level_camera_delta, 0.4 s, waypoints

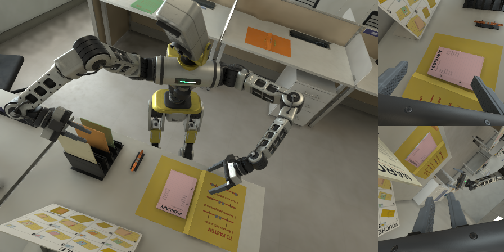R -255 696 412, 88 47 -11, 37 -53 76, 23. L 241 828 330, -71 68 -18, 9 33 94, 110. Base. Camera 1064, 14 80 58, 98 -17 0

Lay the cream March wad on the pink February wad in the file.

R354502541450491506500 L500500500 B500500500
